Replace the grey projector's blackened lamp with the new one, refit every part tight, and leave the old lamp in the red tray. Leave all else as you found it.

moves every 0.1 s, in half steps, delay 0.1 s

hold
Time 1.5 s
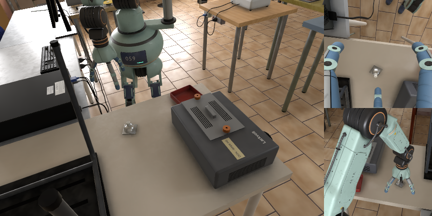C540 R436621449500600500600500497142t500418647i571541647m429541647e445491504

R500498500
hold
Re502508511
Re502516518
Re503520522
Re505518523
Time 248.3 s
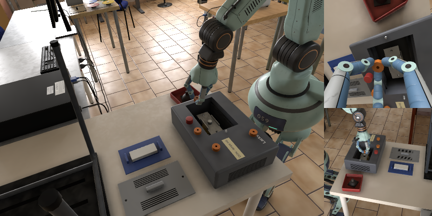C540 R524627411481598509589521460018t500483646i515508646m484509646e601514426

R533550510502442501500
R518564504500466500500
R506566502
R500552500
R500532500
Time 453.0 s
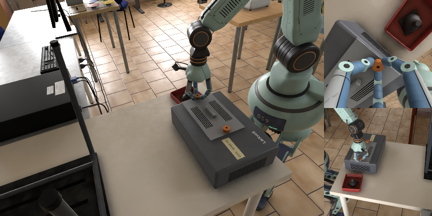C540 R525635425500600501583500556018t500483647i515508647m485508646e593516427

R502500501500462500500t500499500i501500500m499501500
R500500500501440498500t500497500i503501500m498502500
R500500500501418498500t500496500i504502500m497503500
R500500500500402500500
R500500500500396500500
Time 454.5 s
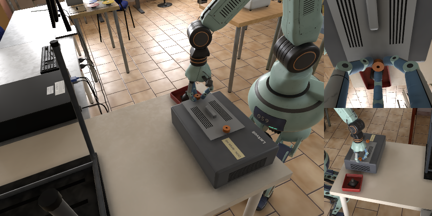C540 R526635425500600501402500518024t500481647i517510647m482511647e593516427

Ri499500499m503498499
R499500502500506500500t500507497i492496496m508495496
R500500500500518500500t500514493i485492491m515492491
R500500500500544500500t500516493i482490490m517491491
R500500500500568500500t500514493m516491491
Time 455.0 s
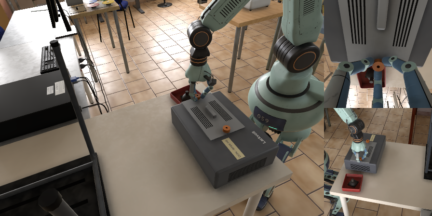C540 R526635425500600501401500511019t500482647i516508647m485509647e593516427

R498498499500588500500t500511495i485492492m512492493
R498498499500600500500i485493492
R499498502500606500500t500512494i484493491m513491492
R499498502499604502500t500514493i482492490m515490491
R499498502499604502500t500516493i480491489m516489490
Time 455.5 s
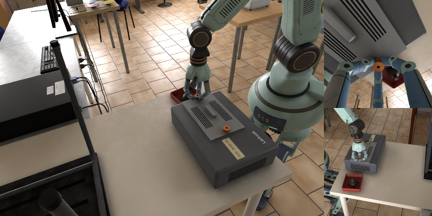C540 R526635425501600501442500581018t500483647i516507647m486509646e592516426

R500498500500606500500t500516492m517488489
R500498500500606500500i479494489
R499498502500606500500i478495489m515485489
R501498503500598500500
R502498501500590500500i477498489m514482489
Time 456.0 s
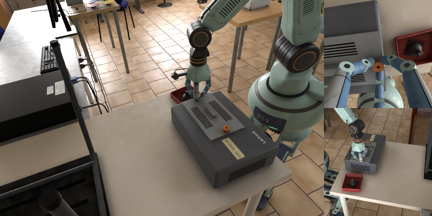C540 R525635425500600500537500593017t500484646i516503646m488512646e592516427

R502498501500572500500
R502498501500554500500i476502490m512479489
R502498501500530500500m511477489
Ri475504490m510476489
hold
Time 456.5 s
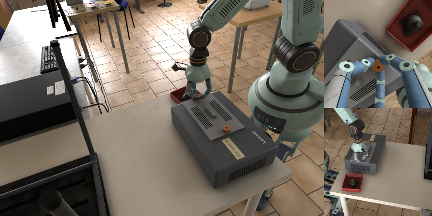C540 R525635425500600500582500557018t500484646i517502646m489514646e592516427

Ri474506489m510475488
Rt501511495i480501492m510482492
Rt500504498i494500498m503494498
Rt500499500i501500500m499501500
R502498501t500497500i503502500m497502500
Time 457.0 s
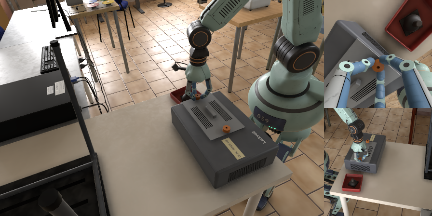C540 R525635425500600500582500557018t500483646i517502646m488514646e592516427

Rt500495500i504504500m495502500
Rt500495500i504507500m493500500
Ri501508500m495498500
Rm496497500
Ri499504500m498497500
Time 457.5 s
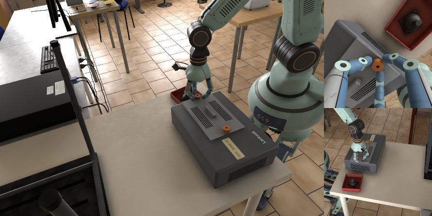C540 R526635425500600500583500556030t500477647i522507646m482515646e593516427

hold
R500498500t500494500i505504501m494502501
R500488500t500482500i515510501m484509501
R502474501t500479500i518511500m481510500
R504456501
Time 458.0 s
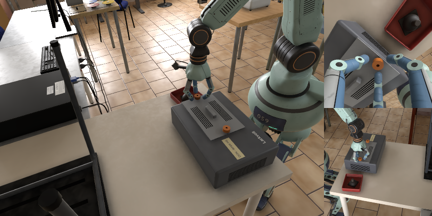C540 R526633425500600500583500556049t500466647i528516647m472516647e593516427

R508440501
R516424502
R524412504
R526414505
R524424504
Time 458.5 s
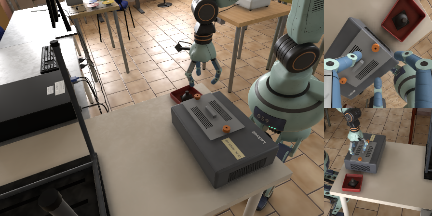C540 R530613426500600500583500556074t500455647i539522646m461522646e607512428

R515446501
R508468501
R504484501
hold
hold
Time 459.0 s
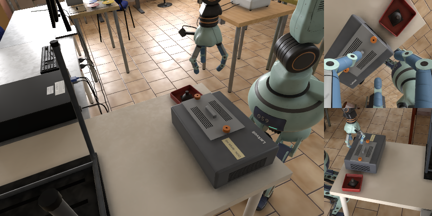C540 R533602426500600500583500556074t500455647i539522646m461522646e616512429

hold
hold
hold
hold
hold
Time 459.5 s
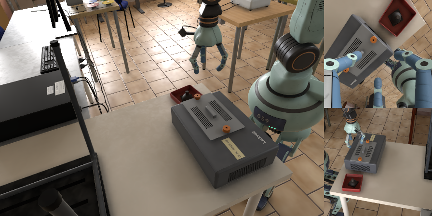C540 R533602426500600500583500556074t500455647i539522646m461522646e616512429

hold
hold
hold
hold
hold
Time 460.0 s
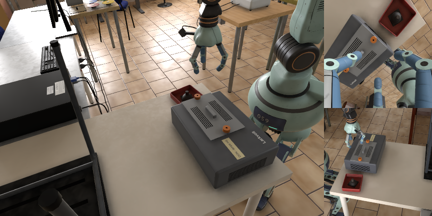C540 R533602426500600500583500556074t500455647i539522646m461522646e616512429

done
